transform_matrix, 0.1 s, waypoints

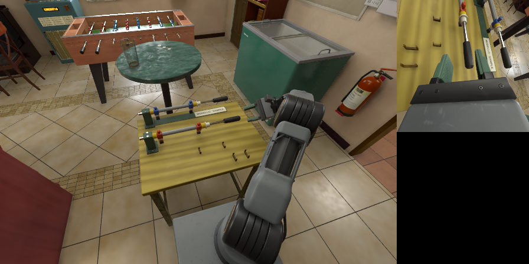R 512 -237 154, 24 88 -42, 87 0 50, 48. Camera 15 146 692, 63 -17 -75, -26 -97 0
matrix: -0.440 0.866 0.239 0.512 0.480 0.002 0.877 -0.237 0.759 0.501 -0.417 0.154; gripper: 0.048

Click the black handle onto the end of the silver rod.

matrix: -0.439 0.867 0.236 0.512 0.480 0.005 0.877 -0.237 0.760 0.498 -0.418 0.155
